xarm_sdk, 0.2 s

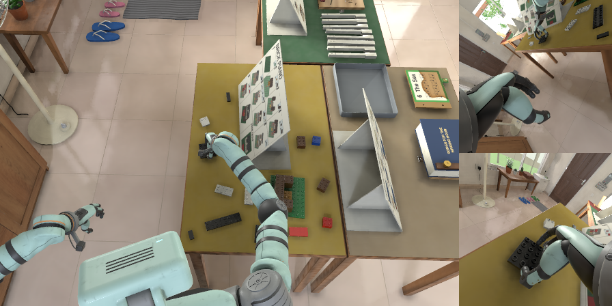R 708 -200 799, 1 26 -97, 100 -5 0, 36, tips 14 6 97, 13 71 97, 5 38 54. L 447 202 917, 0 0 -100, -82 57 0, 39, tips 12 -13 104, 18 -65 105, 3 -65 105. Base. Camera -40 -119 2014, 50 -11 -86, -22 -98 0
right.set_servo_cartesian([707.8, -200.1, 798.9, -179.8, -15.0, 86.9])
right.set_gripper_position(379)
right.move_thumb(13.7, 6.0, 96.8)
right.move_index(12.8, 71.5, 96.7)
right.move_middle(5.1, 37.7, 53.6)
left.set_servo_cartesian([447.3, 201.7, 917.2, -179.9, -0.2, -125.1])
left.set_gripper_position(408)
left.move_thumb(12.4, -13.5, 104.1)
left.move_index(17.8, -64.6, 105.0)
left.move_middle(3.2, -64.9, 105.1)
base.move(0.0, 0.0, 0.0)

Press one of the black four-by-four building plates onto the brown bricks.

right.set_servo_cartesian([708.1, -199.8, 801.0, -179.9, -15.0, 86.9])
right.set_gripper_position(220)
right.move_thumb(13.5, 14.8, 95.9)
right.move_index(13.6, 62.7, 95.1)
right.move_middle(5.1, 37.7, 53.5)
left.set_servo_cartesian([447.3, 201.9, 917.1, -179.9, -0.2, -125.1])
left.set_gripper_position(413)
left.move_thumb(12.6, -13.2, 104.1)
left.move_index(17.8, -65.1, 105.0)
left.move_middle(3.2, -65.7, 105.4)
